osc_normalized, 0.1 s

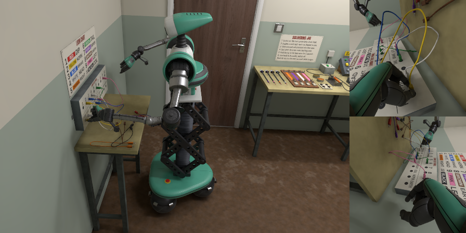R 478 -297 979, 75 0 -66, 0 100 1, 11, tips 15 29 124, 15 65 125, 6 44 74, -10 40 66, -22 39 60. L 540 331 927, 86 -9 -50, 10 99 0, 0, tips 17 -38 124, 16 -58 126, 7 -45 63, -10 -43 56, -22 -42 51. Base. Camera 36 1625 1768, 1 -85 -52, -100 -3 4

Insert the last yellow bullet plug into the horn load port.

[0.000, 0.000, 0.000, 0.000, 0.000, 0.000, 0.79, 0.000, 0.000, 0.000, 0.000, 0.000, 0.000, 0.000, 0.000, 0.000, 0.000, 0.000, 0.000, 0.000, 0.000, 0.000, 0.017, 0.002, 0.000, 0.002, -0.034, 0.013, 1.00, 0.000, 0.000, 0.000, 0.000, 0.000, 0.000, 0.000, 0.000, 0.000, 0.000, 0.000, 0.000, 0.000, 0.000, 0.000, 0.000, 0.000, 0.000]
